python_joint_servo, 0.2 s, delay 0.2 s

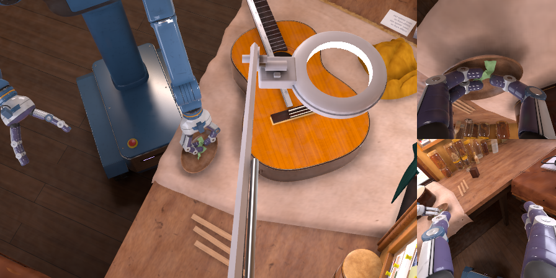R joints 168 62 135 19 22 20, 566 -262 198, 82 30 -50, 20 -95 -23, 126, tips 0 -75 146, 12 74 147, -12 74 147. L joints 124 -12 87 9 -17 -78, 659 152 11, 32 0 -95, -15 99 -5, 9, tips 0 13 130, 12 -13 131, -12 -12 131. Torso joints 785. Camera 1309 52 1468, -42 8 -91, 35 93 -8
right.servo_j([2.924, 1.084, 2.354, 0.324, 0.389, 0.352])
right.gripper.move(0.126)
right.move_thumb(0.000, -0.075, 0.146)
right.move_index(0.012, 0.074, 0.147)
right.move_middle(-0.012, 0.074, 0.147)
left.servo_j([2.170, -0.202, 1.525, 0.157, -0.300, -1.366])
left.gripper.move(0.009)
left.move_thumb(0.000, 0.013, 0.130)
left.move_index(0.012, -0.013, 0.131)
left.move_middle(-0.012, -0.012, 0.131)
torso.move(0.785)

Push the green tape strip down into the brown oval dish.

right.servo_j([2.923, 1.084, 2.354, 0.323, 0.389, 0.353])
left.servo_j([2.166, -0.214, 1.513, 0.102, -0.308, -1.235])
left.move_thumb(0.000, 0.014, 0.130)
